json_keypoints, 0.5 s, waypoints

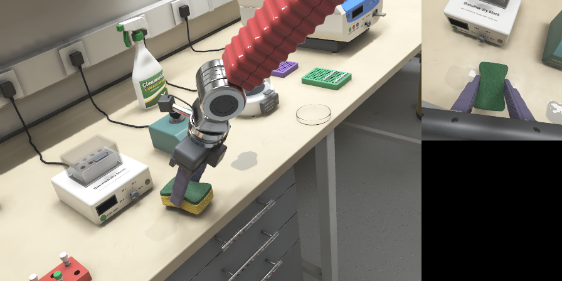R 222 678 38, 25 40 -88, 84 -54 -1, 51. Camera -499 555 581, 85 6 -52, -3 -99 -17
{"arm": {"points": [191.9, 630.3, 143.9, 192.4, 697.1, 38.2, 251.7, 658.7, 37.8]}}

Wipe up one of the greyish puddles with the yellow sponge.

{"arm": {"points": [269.4, 550.2, 146.0, 270.6, 616.4, 40.0, 328.9, 578.6, 39.9]}}
